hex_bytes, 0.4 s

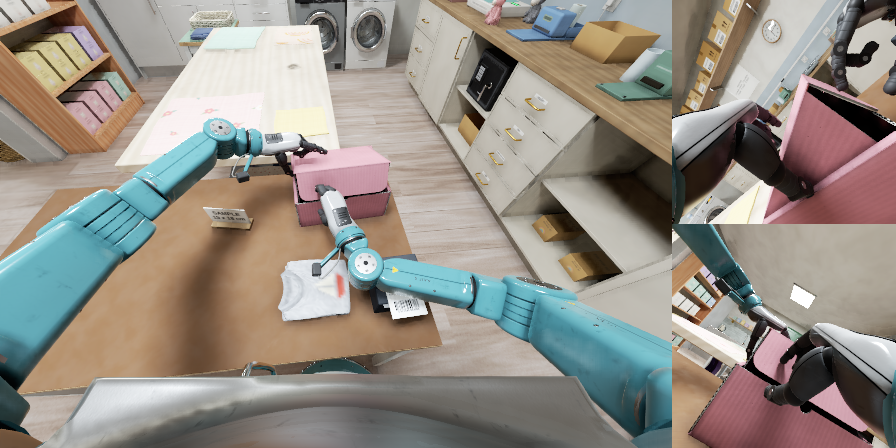R -41 430 381, -38 56 74, -10 -82 57, 27, tips 15 17 124, 15 74 126, 6 44 75. L -82 414 510, 45 85 26, -83 51 -21, 68, tips 15 8 122, 15 -106 123, 6 -44 74. Base. Head 0 54. Camera 1365, 0 81 58, 100 0 0

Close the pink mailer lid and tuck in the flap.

7ED839862800800800B338008008007F68127F98008008008008008008008008004CB800800800800800800800800800800800800800800
